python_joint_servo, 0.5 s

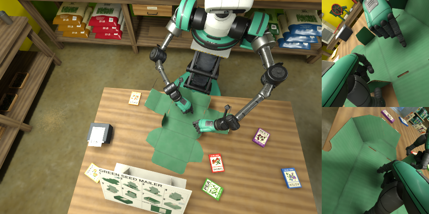R joints 55 24 -42 89 69 -79 -40, 537 -28 793, 1 0 -100, 17 99 0, 72, tips 15 -14 122, 15 104 124, 6 43 74, -10 40 66, -21 39 60. L joints 97 33 -96 62 127 -55 -72, 643 107 825, 13 -6 -99, -10 99 -8, 22, tips 17 -21 107, 17 -73 108, 7 -43 73, -10 -40 65, -22 -40 58. Torso joints 181. Base. Camera 975 16 1778, -36 -18 -91, -37 93 -4
right.servo_j([0.966, 0.411, -0.732, 1.545, 1.203, -1.372, -0.700])
right.gripper.move(0.072)
right.move_thumb(0.015, -0.014, 0.122)
right.move_index(0.015, 0.104, 0.124)
right.move_middle(0.006, 0.043, 0.074)
right.move_ring(-0.010, 0.040, 0.066)
right.move_little(-0.021, 0.039, 0.060)
left.servo_j([1.686, 0.578, -1.672, 1.084, 2.210, -0.959, -1.251])
left.gripper.move(0.022)
left.move_thumb(0.017, -0.021, 0.107)
left.move_index(0.017, -0.073, 0.108)
left.move_middle(0.007, -0.043, 0.073)
left.move_ring(-0.010, -0.040, 0.065)
left.move_little(-0.022, -0.040, 0.058)
torso.move(0.181)
base.move(0.000, 0.000, 0.000)

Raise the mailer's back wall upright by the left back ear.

right.servo_j([0.957, 0.407, -0.743, 1.524, 1.197, -1.367, -0.715])
right.gripper.move(0.058)
right.move_thumb(0.013, -0.008, 0.123)
right.move_index(0.017, 0.091, 0.127)
left.servo_j([1.679, 0.450, -1.662, 0.844, 2.260, -1.000, -1.372])
left.gripper.move(0.012)
left.move_thumb(0.017, -0.027, 0.106)
left.move_index(0.017, -0.063, 0.107)
left.move_middle(0.006, -0.043, 0.074)
left.move_ring(-0.010, -0.040, 0.066)
left.move_little(-0.021, -0.039, 0.059)
torso.move(0.180)
base.move(0.000, 0.000, 0.001)
